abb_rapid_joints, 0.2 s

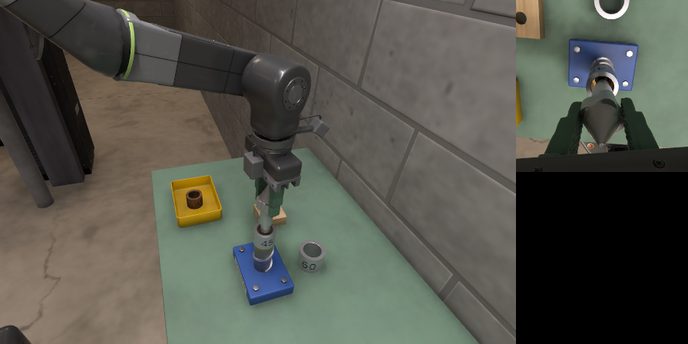R joints -11 39 69 0 71 -168, 623 45 222, 0 0 -100, -2 -100 0, 38. Torso joints 485. Camera 388 -299 600, 42 68 -60, 87 -49 5
MoveAbsJ [-11.1,39.4,69.3,0.1,71.2,-168.0], vmax, fine, tool0;
g_MoveTo 37.5;
Set_torso [485.0];

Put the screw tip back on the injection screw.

MoveAbsJ [-11.1,41.0,71.1,0.1,67.9,-168.0], vmax, fine, tool0;
g_MoveTo 27.5;
